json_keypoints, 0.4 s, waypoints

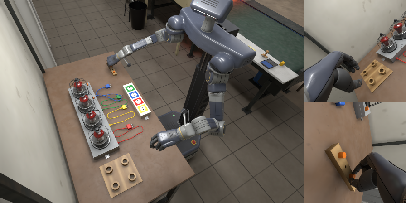R 432 -563 33, 6 -57 -82, 99 11 0, 2, tips 15 34 124, 16 59 125, 7 45 63, -10 43 56, -22 42 51. L 516 350 278, 32 -10 -94, -90 27 -34, 25, tips 15 -27 125, 24 -66 125, 6 -67 125, -10 -40 66, -21 -39 59. Base. Camera 778 667 1117, -34 -52 -78, -87 48 6
{"right": {"points": [424.4, -494.7, 131.7, 420.7, -564.5, 33.5, 442.8, -562.0, 33.4], "thumb": [15.3, 34.5, 124.1], "index": [15.7, 58.6, 125.4], "middle": [6.8, 44.9, 62.8], "ring": [-9.8, 42.6, 56.1], "little": [-22.0, 41.6, 51.0]}, "left": {"points": [477.4, 362.8, 391.2, 496.1, 356.6, 270.7, 536.5, 344.3, 286.0], "thumb": [15.1, -26.5, 124.9], "index": [23.8, -66.1, 125.2], "middle": [5.9, -66.8, 125.3], "ring": [-9.8, -40.2, 65.8], "little": [-21.2, -38.6, 59.2]}, "base": [0.0, 0.0, 0.000]}

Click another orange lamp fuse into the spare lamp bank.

{"right": {"points": [427.6, -482.3, 175.6, 428.1, -551.9, 77.4, 447.8, -548.9, 77.3], "thumb": [17.0, 48.6, 119.8], "index": [17.7, 45.4, 120.6], "middle": [6.7, 44.8, 62.6], "ring": [-9.9, 42.8, 56.0], "little": [-21.5, 40.9, 51.2]}, "left": {"points": [477.6, 362.8, 391.1, 496.2, 356.6, 270.6, 536.9, 344.2, 286.0], "thumb": [15.0, -26.8, 124.8], "index": [23.8, -66.1, 125.1], "middle": [5.9, -66.7, 125.4], "ring": [-9.9, -40.3, 65.1], "little": [-20.5, -38.7, 58.7]}, "base": [0.1, -0.1, 0.000]}
